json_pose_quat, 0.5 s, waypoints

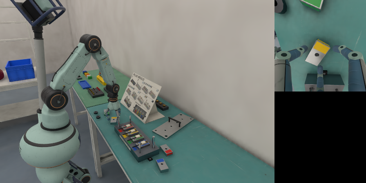R 358 79 29, 0 0 -100, 89 -46 0, 77, tips 0 -47 147, 40 23 147, -40 23 147. Base. Camera -65 -1076 765, 43 81 -39, 88 -48 -2
{"arm": {"position": [0.358, 0.079, 0.029], "rotation": [0.000, 0.856, 0.517, -0.001], "gripper": 0.077, "thumb": [0.000, -0.047, 0.147], "index": [0.040, 0.023, 0.147], "middle": [-0.040, 0.023, 0.147]}, "base": [0.000, 0.000, 0.000]}

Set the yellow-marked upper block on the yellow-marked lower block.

{"arm": {"position": [0.357, 0.078, 0.020], "rotation": [0.001, 0.856, 0.517, 0.000], "gripper": 0.070, "thumb": [0.000, -0.041, 0.147], "index": [0.035, 0.020, 0.147], "middle": [-0.035, 0.020, 0.147]}}
